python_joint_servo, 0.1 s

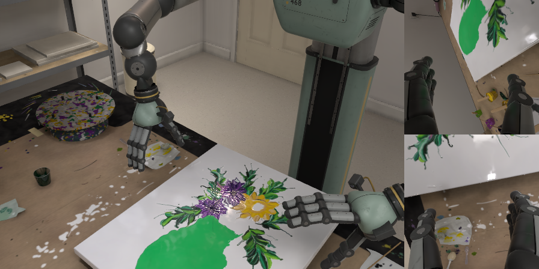R joints 73 27 -74 72 -83 -8 133, 617 -124 844, 3 22 -97, 100 -4 2, 126, tips 0 -75 145, 23 74 147, 0 74 147, -23 74 147. L joints 81 72 -106 90 -12 21 68, 660 345 908, 60 -59 -53, -33 43 -84, 126, tips 0 76 145, 23 -74 147, 0 -74 147, -23 -74 147. Torso joints 711. Camera 1154 538 1464, -61 -57 -56, -69 73 0
right.servo_j([1.282, 0.476, -1.296, 1.252, -1.441, -0.140, 2.322])
right.gripper.move(0.126)
right.move_thumb(0.000, -0.075, 0.145)
right.move_index(0.023, 0.074, 0.147)
right.move_middle(0.000, 0.074, 0.147)
right.move_ring(-0.023, 0.074, 0.147)
left.servo_j([1.422, 1.253, -1.853, 1.565, -0.203, 0.365, 1.194])
left.gripper.move(0.126)
left.move_thumb(0.000, 0.076, 0.145)
left.move_index(0.023, -0.074, 0.147)
left.move_middle(0.000, -0.074, 0.147)
left.move_ring(-0.023, -0.074, 0.147)
torso.move(0.711)

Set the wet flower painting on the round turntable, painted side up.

right.servo_j([1.278, 0.476, -1.297, 1.252, -1.438, -0.142, 2.321])
left.servo_j([1.417, 1.249, -1.853, 1.562, -0.199, 0.365, 1.193])
